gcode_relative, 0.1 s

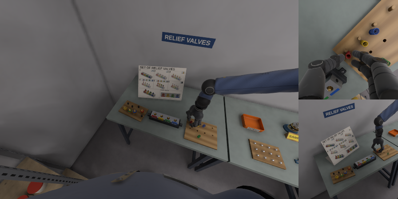R 594 -272 44, 0 0 -100, -88 -48 0, 19, tips 0 -22 177, 15 20 179, -15 20 178. Base. Camera 134 2 826, 63 8 -77, 12 -99 0

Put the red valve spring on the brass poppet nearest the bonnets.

G91 G1 X0.0 Y0.0 Z0.0 A0.0 B0.0 C0.0 S17.8
M100 (thumb) 0.0 2.1 0.0
M100 (index) 0.0 -3.9 -0.5
M100 (middle) 0.0 -2.1 0.0
